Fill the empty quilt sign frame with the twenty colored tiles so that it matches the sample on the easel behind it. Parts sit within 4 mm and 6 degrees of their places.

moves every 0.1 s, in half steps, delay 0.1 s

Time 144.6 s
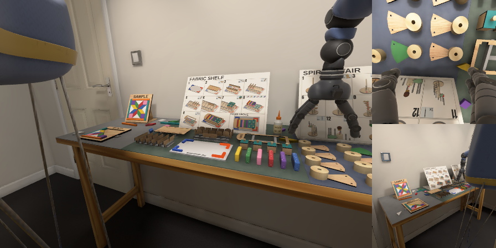C515 R618550396502600504411500546152t500408676i515590678m485590678e590417297

R498506497
hold
hold
R497496499
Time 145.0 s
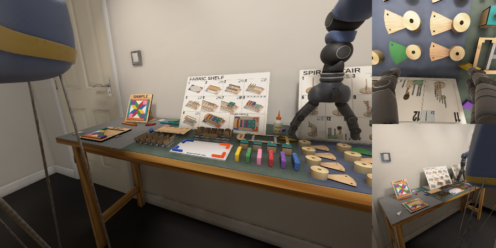C515 R618552396502600504411500546152t500408676i515590678m485590678e590417297

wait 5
R498496497
hold
hold
hold
R499500498
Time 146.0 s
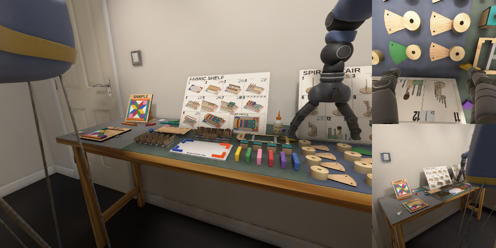C515 R618552396502600504411500546152t500408676i515590678m485590678e590417297

R500504496
R500508496
R500512496
R500512496
